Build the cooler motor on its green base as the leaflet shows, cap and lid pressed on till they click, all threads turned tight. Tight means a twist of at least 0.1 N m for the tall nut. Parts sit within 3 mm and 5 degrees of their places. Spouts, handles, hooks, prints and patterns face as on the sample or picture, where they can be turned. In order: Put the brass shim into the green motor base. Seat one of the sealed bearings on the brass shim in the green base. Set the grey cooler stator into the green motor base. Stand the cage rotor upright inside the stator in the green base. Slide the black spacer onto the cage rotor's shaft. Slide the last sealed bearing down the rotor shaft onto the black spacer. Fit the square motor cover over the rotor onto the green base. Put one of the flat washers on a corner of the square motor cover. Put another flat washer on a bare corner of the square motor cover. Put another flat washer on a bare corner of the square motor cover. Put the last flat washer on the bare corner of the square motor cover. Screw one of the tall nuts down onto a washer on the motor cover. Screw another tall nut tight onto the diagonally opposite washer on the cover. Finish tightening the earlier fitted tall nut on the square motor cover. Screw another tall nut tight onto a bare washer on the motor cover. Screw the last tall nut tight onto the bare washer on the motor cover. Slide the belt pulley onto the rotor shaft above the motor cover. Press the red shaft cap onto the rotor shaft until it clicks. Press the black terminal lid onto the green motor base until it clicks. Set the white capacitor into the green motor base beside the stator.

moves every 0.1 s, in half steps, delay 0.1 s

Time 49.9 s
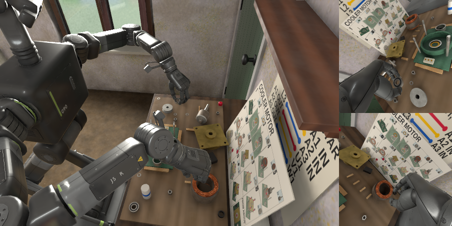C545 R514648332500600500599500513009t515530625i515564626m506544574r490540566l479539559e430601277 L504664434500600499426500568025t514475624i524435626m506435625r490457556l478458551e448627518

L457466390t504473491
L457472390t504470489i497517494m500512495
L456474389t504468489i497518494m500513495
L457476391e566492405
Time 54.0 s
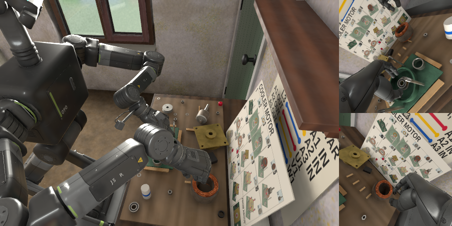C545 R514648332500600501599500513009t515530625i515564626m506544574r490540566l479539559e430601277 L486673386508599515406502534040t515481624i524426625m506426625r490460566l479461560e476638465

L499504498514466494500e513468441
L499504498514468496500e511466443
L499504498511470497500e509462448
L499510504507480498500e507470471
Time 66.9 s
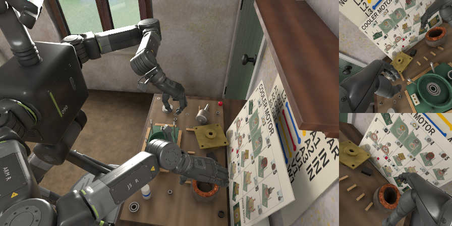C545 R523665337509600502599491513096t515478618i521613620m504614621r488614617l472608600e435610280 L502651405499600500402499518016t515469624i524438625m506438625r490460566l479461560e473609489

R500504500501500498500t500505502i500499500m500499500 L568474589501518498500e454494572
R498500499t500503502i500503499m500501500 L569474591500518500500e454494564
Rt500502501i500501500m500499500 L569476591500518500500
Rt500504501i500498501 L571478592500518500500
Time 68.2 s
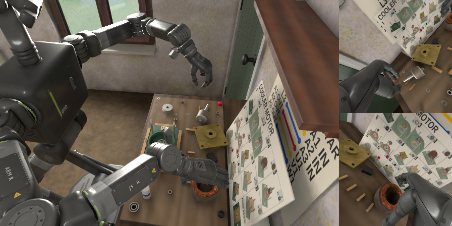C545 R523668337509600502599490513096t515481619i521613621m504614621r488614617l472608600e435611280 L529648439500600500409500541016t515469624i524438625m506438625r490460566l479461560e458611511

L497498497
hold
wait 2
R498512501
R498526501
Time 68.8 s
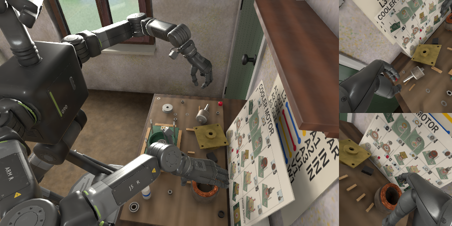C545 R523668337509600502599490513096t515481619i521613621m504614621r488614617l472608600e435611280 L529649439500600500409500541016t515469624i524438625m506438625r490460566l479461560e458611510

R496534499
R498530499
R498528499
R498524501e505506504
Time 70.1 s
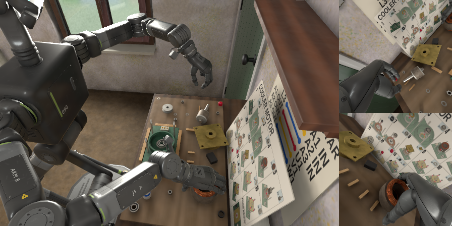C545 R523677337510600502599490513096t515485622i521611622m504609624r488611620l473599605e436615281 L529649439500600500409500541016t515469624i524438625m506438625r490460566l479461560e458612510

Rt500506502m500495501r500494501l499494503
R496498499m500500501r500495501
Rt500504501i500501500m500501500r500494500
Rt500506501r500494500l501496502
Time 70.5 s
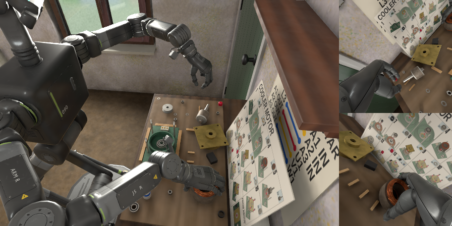C545 R523677337509600502599490513096t515491624i521611621m504607625r488605621l472594608e436615281 L529649439500600500409500541016t515469624i524438625m506438625r490460566l479461560e458612510

Rt500505500m500499500r500498500l501495501
Rt500504500m500499500r500500501
Rt500503500l500499500
Rt500504500
hold
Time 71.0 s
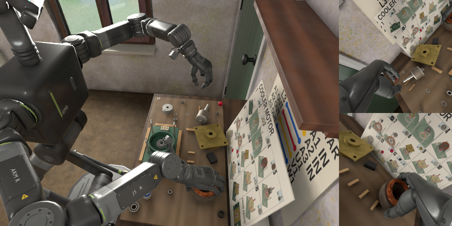C545 R523677337509600502599490513096t515499625i521612621m504608625r487603622l472591608e436615281 L529649439500600500409500541016t515469624i524438625m506438625r490460566l479461560e458612510

Rt500503500r500501500
Rt500508501i500493503m500496501r500499500l500511495
Rt501529499i500483505m500490501r500497501
Rt502549492i499473506m500484501r500494501
Rt503554489i499471505m500482501r500493501l500505497
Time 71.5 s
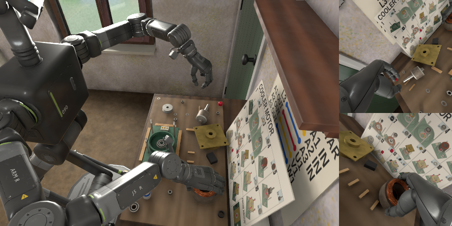C545 R523677337509600502599490513091t516502625i521609622m504606625r487602622l472600604e436615281 L529648439500600500409500541016t515469624i524438625m506438625r490460566l479461560e458612510

Rt503554488i499472505m500481501l500504498
Rr501493501
Ri499474505
Rm501482501
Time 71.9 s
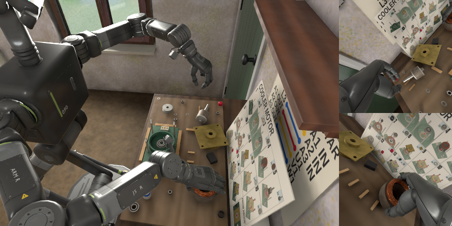C545 R523677337509600502599491513089t516502625i521607622m503606625r487601622l472605602e436615281 L529649439500600500409500541016t515469624i524438625m506438625r490460566l479461560e458612510

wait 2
R498494499
R498490499
R498486499
R498482499
R498476499
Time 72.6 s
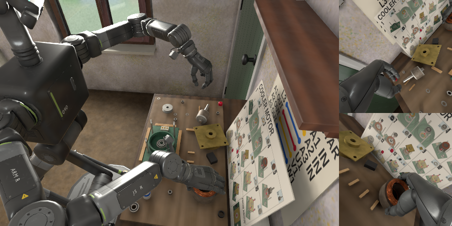C545 R523677337508600502599491513089t516503625i521607622m504606625r487601622l472605602e436615281 L529649439500600500409500541016t515469624i524438625m506438625r490460566l479461560e458612510

R498470501
R499464502
R499466502
R498466501
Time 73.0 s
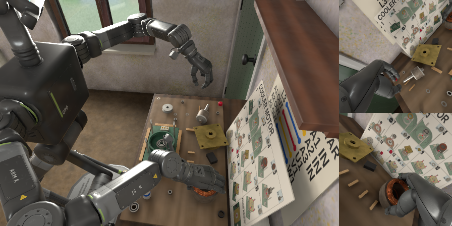C545 R523675337509600502599491513089t516503625i521608622m504606625r487601622l472605602e436614281 L529648439500600500409500541016t515469624i524438625m506438625r490460566l479461560e458612511

hold
Rt501553488i499475505m501481501l500499501
hold
hold
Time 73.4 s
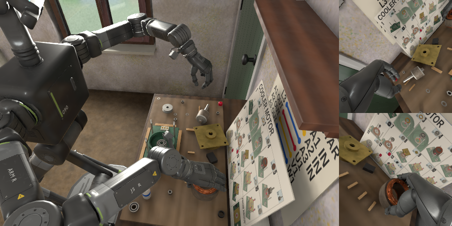C545 R523672337509600502599491513089t516503625i521608622m504606625r487601622l472605602e436613280 L529648439500600500409500541016t515469624i524438625m506438625r490460566l479461560e458612511

R498472501499500498500l500498501
R497456503
R493438508
R485434514
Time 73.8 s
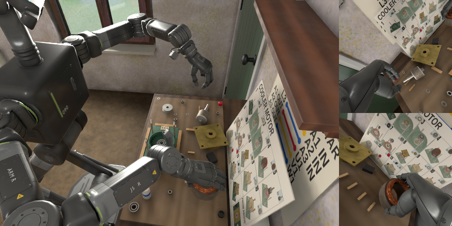C545 R523669337510600502599490513089t516503625i521608622m504606625r487601622l472602603e435611280 L529649439500600500409500541016t515469624i524438625m506438625r490460566l479461560e458612511

R478430527t501553488l500501499e499466502
R468430538i499479504r502492501e503470505
R461438549e506472508
R454450557l500502499e509474511
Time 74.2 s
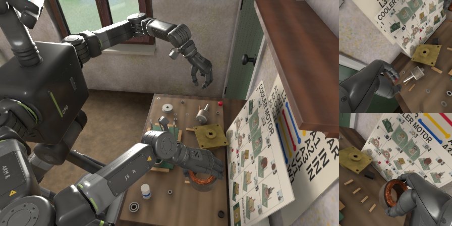C545 R520660340510600502599490513087t515503625i521605624m504606626r487602622l472603603e435606280 L529648439500600500409500541016t515469624i524438625m506438625r490460566l479461560e458611511

R451462561e513476514
R450464563e516480517
R449470560e519486520
R451470561e520480523
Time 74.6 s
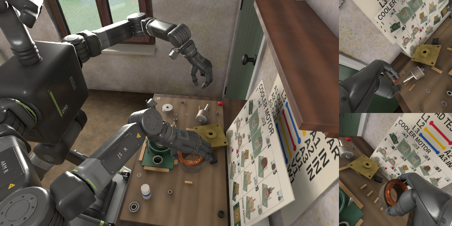C545 R510651353510600502599490513087t515504625i521605623m504606626r487602622l472605602e437602283 L529649439500600500409500541016t515469624i524438625m506438625r490460566l479461560e458611511

R450470563500500500500e523476528
R450470563e528478533
R448470562i499480504m500480501e527480535
R448470562e527476537
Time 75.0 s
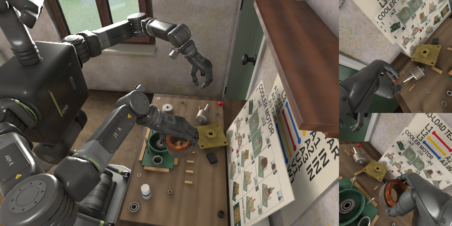C545 R501648366509600502599491513088t515503625i521605624m504606626r487602622l472605602e442599288 L529648439500600500409500541016t515469624i524438625m506438625r490460566l479461560e458611511

R448472562498500499500e529474542
R449482560e530476546
R452498557e531488549
R456520552e531500549
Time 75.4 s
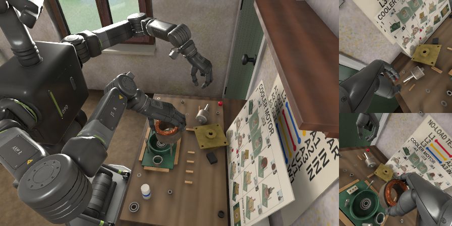C545 R491645378509600501599491513087t515504625i521606623m504606626r487602622l472605602e447595296 L529648439500600500409500541016t515469624i524438625m506438625r490460566l479461560e458611511

R466542538e530518538
R476556524e522526525
R487560509500500500500e515536513
R493554502e510538507
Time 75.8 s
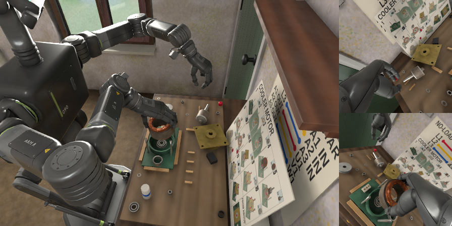C545 R485652386509600501599491513088t516504625i521606623m504606626r487602622l472605602e453598303 L529649439500600500409500541016t515469624i524438625m506438625r490460566l479461560e458612510

R496542499e507528506
R496528499i498481504r502491501e504520501
R498508499e501508502
R496498499e501504498
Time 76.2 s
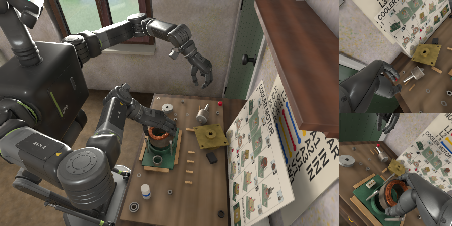C545 R484664387508600501599492513088t515504625i521605624m504606626r487602622l472605602e455605305 L529649439500600500409500541016t515469624i524438625m506438625r490460566l479461560e458611510

R498490499e500496500
Re500496500
hold
R496490499
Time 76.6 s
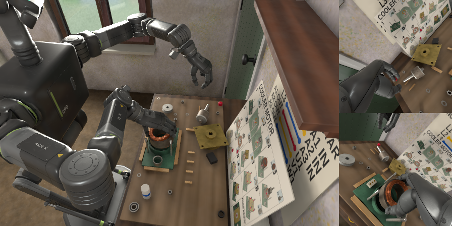C545 R484666387508600501599492513088t516504625i521606623m504607626r487602622l472605602e455606305 L529648439500600500409500541016t515469624i524438625m506438625r490460566l479461560e458612511

hold
hold
Ri499482504r502490502
hold
R497488497
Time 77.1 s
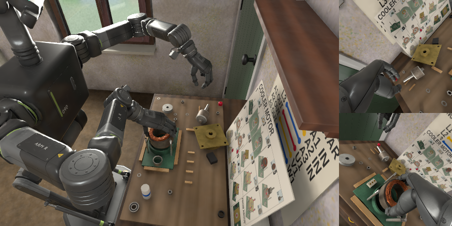C545 R484666387508600501599492513088t516504625i521606623m504606626r487602622l472605602e455606305 L529649439500600500409500541016t515469624i524438625m506438625r490460566l479461560e458612510

hold
hold
hold
R496500501499500498500
R493510502e504508507
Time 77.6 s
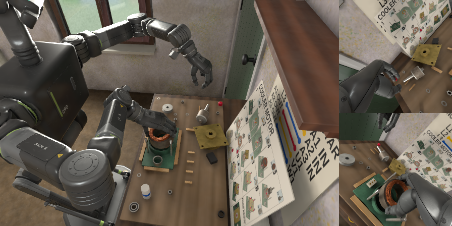C545 R484666387508600501599492513088t516504625i521606623m504607626r487602622l472605602e455606304 L529649439500600500409500541016t515469624i524438625m506438625r490460566l479461560e458612510

R493516502499500498500e505510506
R496510499e503506505
R499510498t500552487m501479500r503491501e501508502
R497514497e501510502
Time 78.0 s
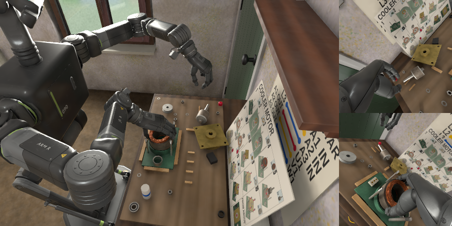C545 R484670388509600501599491513088t516504625i521606623m504606626r487602622l472605602e456608306 L529649439500600500409500541016t515469624i524438625m506438625r490460566l479461560e458612510

R497514497e501510502
Re501508502
L501498498
hold
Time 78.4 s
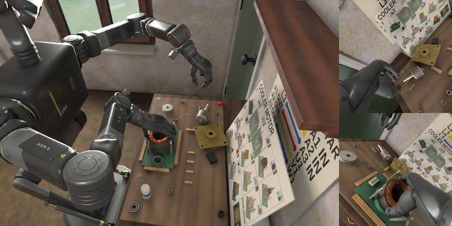C545 R484670388510599501599490513088t515504625i521606623m504607625r487602622l472605602e456609306 L528649439500600500409500541016t515469624i524438625m506438625r490460566l479461560e458612510

hold
R497514495502500499500
R497516495
R497516495501500502500
R499514496498500508500e501506504
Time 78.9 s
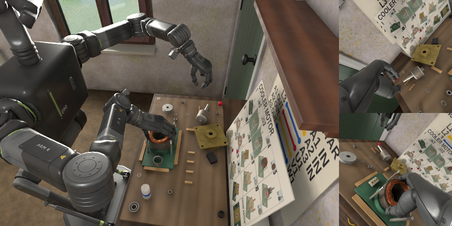C545 R484670388511599502599489513088t515504624i521607623m504607625r487603622l472605602e455610305 L528648439500600500409500541016t515469624i524438625m506438625r490460566l479461560e458612510

R501514498494500507500t502552489r502489502e505500510
R499516498491500502500e508500517
R498516499494500498500e507504512
R494516498499500496500e502510501
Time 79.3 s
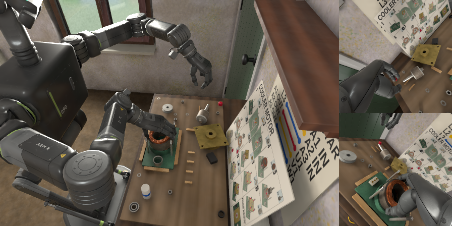C545 R484670388510600500599490513088t514504625i521606623m504606625r487602622l472605602e456609306 L528648439500600500409500541016t515469624i524438625m506438625r490460566l479461560e458612510

R495514494505500497500e496514493
R498514493506500500500e494512486
R498512493501500502500e497508495
R497508497497500503500t504553487e502502501
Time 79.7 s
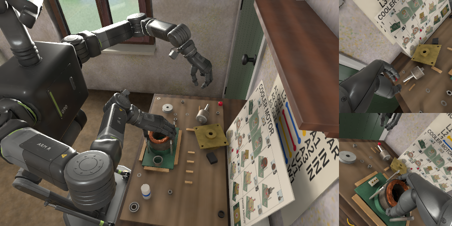C545 R484671388511599502599488513088t513504625i521606623m504606625r487602622l472605602e456609305 L529649439500600500409500541016t515469624i524438625m506438625r490460566l479461560e458612510

Re503502509
hold
hold
hold
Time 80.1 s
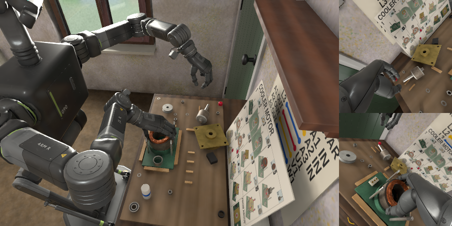C545 R484670388510599501599490513088t514504625i521606623m504607625r487603622l472605602e456609306 L529649439500600500409500541016t515469624i524438625m506438625r490460566l479461560e458612510

hold
R499518498499500502500t501528498i499491502m500489501r501495501
Rt500500501i500499500m500499500r500499500
Rt500499500i500501500m500501500r500501500l500501499
Rt500499500i500502499m500502499r500502500l500502499
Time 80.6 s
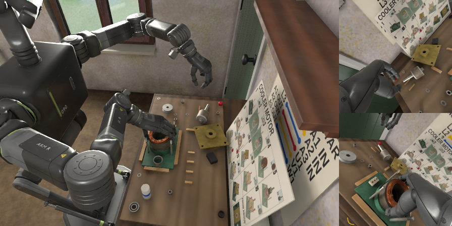C545 R484671388511599501599489513091t514501625i521607623m504607625r487603622l472605602e456609306 L528648439500600500409500541016t515469624i524438625m506438625r490460566l479461560e458612510

Rt500500499i500502499m500503499r500503500l500503498
R495504496499500502500t500499499i500502498m500503498r500503499l500503498
R495500496t500498499i500509494m500508495r500509496l500508494
Rt500492499i500516488m500512491r501509494l500510492
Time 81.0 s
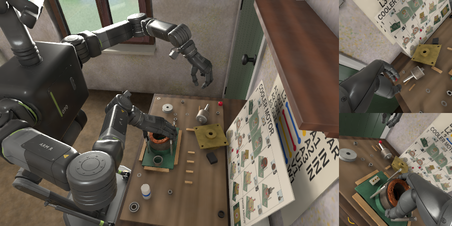C545 R484673388510600500599491513096t515500624i521611621m504610624r487606622l471608599e456610306 L529649439500600500409500541016t515469624i524438625m506438625r490460566l479461560e458612510

Rt501486498i500519485m500512490r501517489l499512489
Rt501482495i500513490m500515488r501516488
Rt501488496i500506496m500510493l498508491
Ri500501500m500505497r500504497
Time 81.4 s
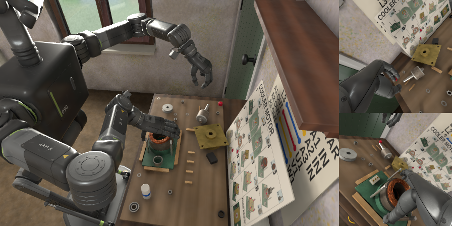C545 R484673388509600500599491513096t515487622i521629607m504624613r488622612l471619590e456610306 L529648439500600500409500541016t515469624i524438625m506438625r490460566l479461560e458612510

Ri500499501m500499502r500499501
Ri500498502m500496503r500496503l500501499
Ri500497503m500495504r500496504l501499501
Ri500496504m500495504r500495504l501498503
